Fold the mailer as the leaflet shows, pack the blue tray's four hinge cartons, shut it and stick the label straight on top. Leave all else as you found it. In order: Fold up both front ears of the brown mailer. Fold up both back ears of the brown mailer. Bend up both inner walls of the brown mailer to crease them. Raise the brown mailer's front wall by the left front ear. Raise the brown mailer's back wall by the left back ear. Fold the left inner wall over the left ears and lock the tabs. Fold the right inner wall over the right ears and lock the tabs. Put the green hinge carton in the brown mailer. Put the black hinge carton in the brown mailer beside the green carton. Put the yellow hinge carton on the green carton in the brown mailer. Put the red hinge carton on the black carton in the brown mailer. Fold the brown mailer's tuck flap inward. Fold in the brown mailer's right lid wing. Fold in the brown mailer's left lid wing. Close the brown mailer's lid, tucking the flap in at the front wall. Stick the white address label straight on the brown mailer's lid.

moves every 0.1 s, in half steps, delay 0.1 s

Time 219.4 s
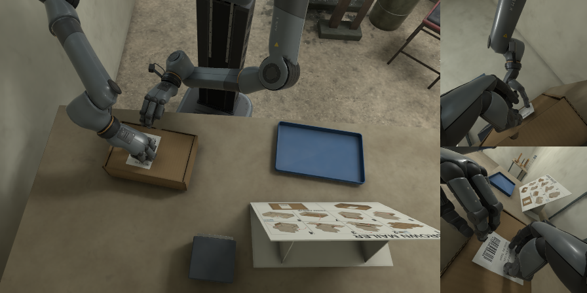C564 R453708342499600499594500465031t517522623i526569625m506570625r487540566e399641428 L458702364473564428516577562021t517472623i525435625m506435625r487460566e552660382

hold
R497508496 L521492521
R496494489 L543482545t500503500i500497500m500497500
R495492473 L568470544t500508500i501491500m500491500
R494496462i500495499m500503501 L583460531t500513500i501486500m500486500e588502516
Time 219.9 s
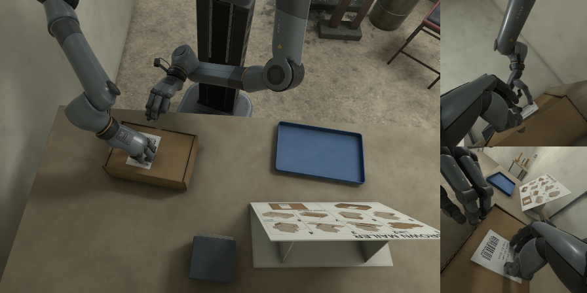C564 R452707340499600500594501465036t517524623i526578626m506574627r487540566e401640426 L466698371473564428516577562027t517475623i525432625m506432625r487460566e559660382

R496510471i499493499m500500499 L592448516t500517500i502483500m500483500e609496523
R499522488i499493499m500499499 L597444506t500518500i502482500m500482500e615484524
R497522496m500499500 L595442497t500514500i501487500e607464513
R493516501i500498500 L585448490e590450503
R494504508 L550470488
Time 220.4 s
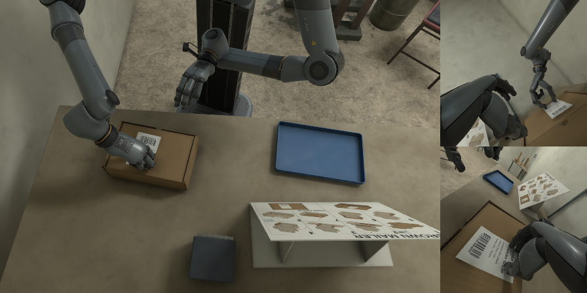C564 R453707336499600500594501466031t517524623i526571625m506571624r487540566e404640423 L491683373473564428517577562071t516497624i528410625m506409625r487460566e587653386

R497490521m500501501 L517492493
R504488551
R511488579m500499500e452492554
R515500585m500498499
R515512571
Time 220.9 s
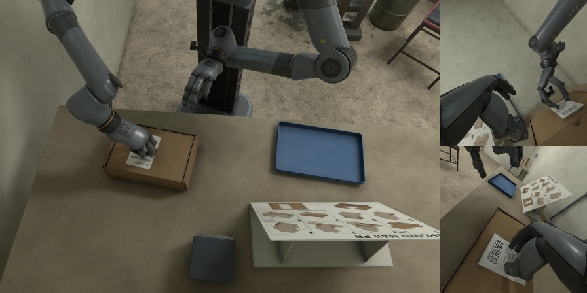C564 R454705350498600500594502465030t517524623i526570625m506571625r487540566e395639434 L492682372473564428517577562073t516498624i528409625m506409625r487460566e589651386

R509522542
R504526515
R499518502
R496512503t500497500i500505500m500505500
R496498503t500490500i501513500m500512501
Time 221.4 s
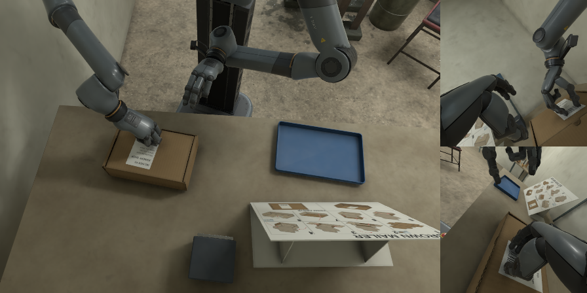C564 R456708356499600500594501465028t517524623i525568624m506568624r487540566e393640438 L493682372473564428516577562073t516498624i528409625m506409625r487460566e589651386

R495478502t500484500i502520500m500520500
R479440501t500482500i502523500m500525500
R459412507t500486500i501514500m500515500
R439410515i500505500m500505500
R432426521m500498500
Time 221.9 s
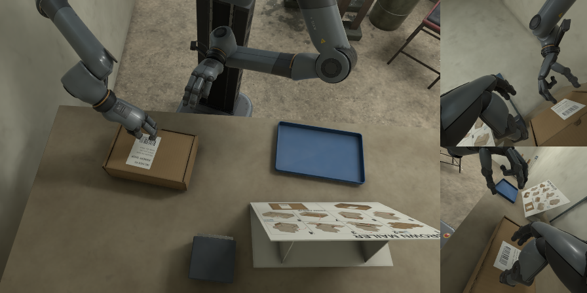C564 R448692357498600500594502465074t517503624i528593624m506594624r487540566e387633442 L493682372473564428516577562073t516498624i528409625m506409625r487460566e589652386

R456458514
R485486504
hold
hold
hold
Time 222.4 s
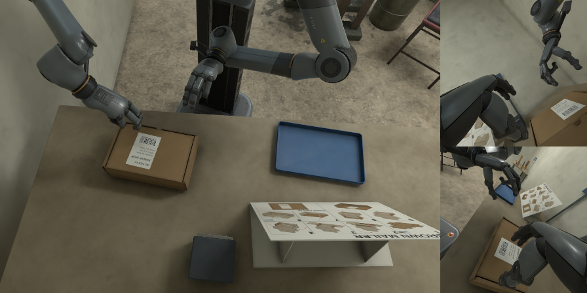C564 R442687359498600500594502465074t517502623i528592624m506592624r487540566e384629445 L493682372473564428516577562073t516498624i528409625m506409625r487460566e589652386

hold
L498498504
L500498504
hold
hold
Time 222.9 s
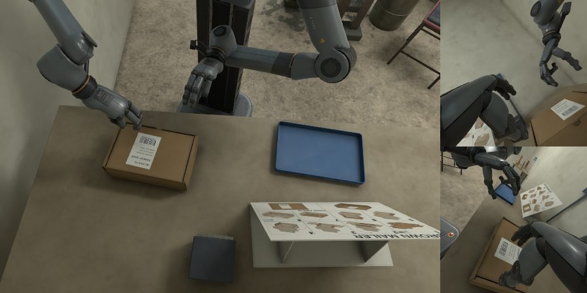C564 R442687359498600501594502465074t517502623i528592624m506592624r487540566e384629445 L493682372473564428516577562073t516498624i528409625m506409625r487460566e589652386

hold
hold
hold
hold
hold
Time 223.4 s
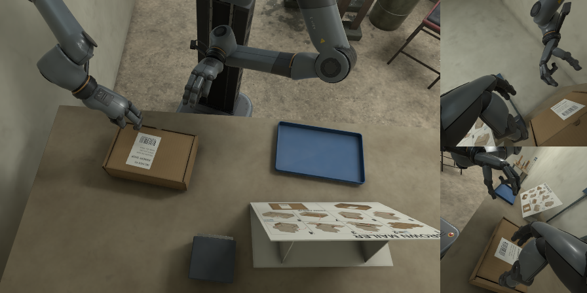C564 R442687359498600501594502465074t517502623i528592624m506592624r487540566e384629445 L493682373473564428516577562073t516498624i528409625m506409625r487460566e589652386

hold
hold
hold
hold
hold
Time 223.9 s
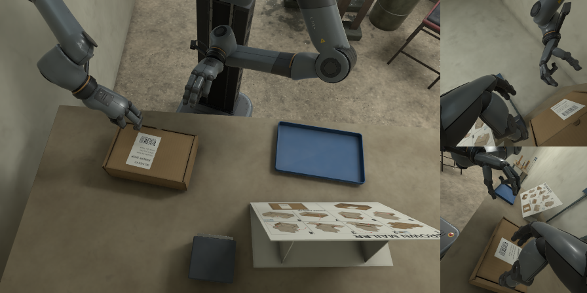C564 R442687359498600501594502465074t517502623i528592624m506592624r487540566e384629445 L493682373473564428516577562073t516498624i528409625m506409625r487460566e589652386

done
